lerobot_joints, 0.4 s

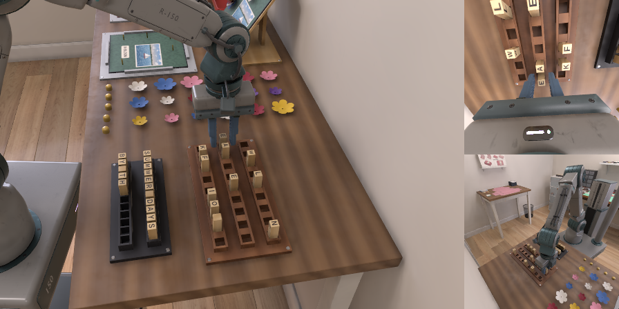R joints 0 19 27 108 -11 55 -70, 486 170 43, 1 0 -100, -98 -19 -1, 28. Torso joints 316. Camera 495 -490 611, 1 73 -68, 100 1 3
{"j1.pos": 0.2, "j2.pos": 19.1, "j3.pos": 26.8, "j4.pos": 107.8, "j5.pos": -10.8, "j6.pos": 55.3, "j7.pos": -69.6, "grip.pos": 25, "t1.pos": 315.5}

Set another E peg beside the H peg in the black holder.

{"j1.pos": 0.2, "j2.pos": 19.1, "j3.pos": 26.8, "j4.pos": 107.8, "j5.pos": -10.8, "j6.pos": 55.3, "j7.pos": -69.6, "grip.pos": 0, "t1.pos": 315.5}
